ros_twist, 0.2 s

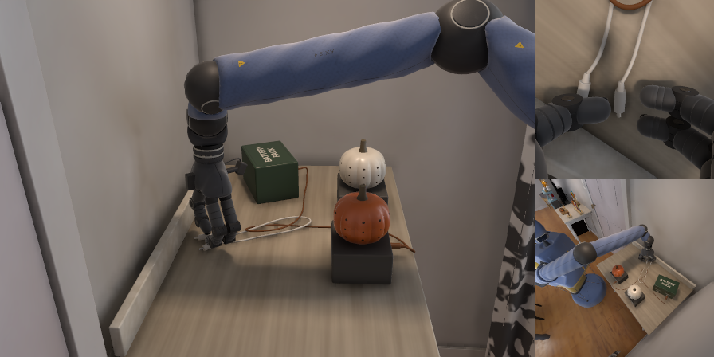R 852 246 29, 0 6 -100, -100 -6 -1, 25, tips 0 -24 159, 15 23 160, -15 23 160. Base. Camera -25 560 586, 81 -42 -42, -47 -88 -4

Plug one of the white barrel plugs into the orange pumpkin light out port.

twist: {linear: {x: -0.006, y: -0.009, z: -0.054}, angular: {x: 0.00, y: 0.00, z: -0.04}}
gripper: {position: 0.025}
thumb: {thumb_x: 0.000, thumb_y: 0.000, thumb_z: 0.000}
index: {index_x: 0.000, index_y: 0.000, index_z: 0.000}
middle: {middle_x: 0.000, middle_y: 0.000, middle_z: 0.000}
cmd_vel: {linear: {x: 0.000, y: 0.000}, angular: {z: 0.00}}
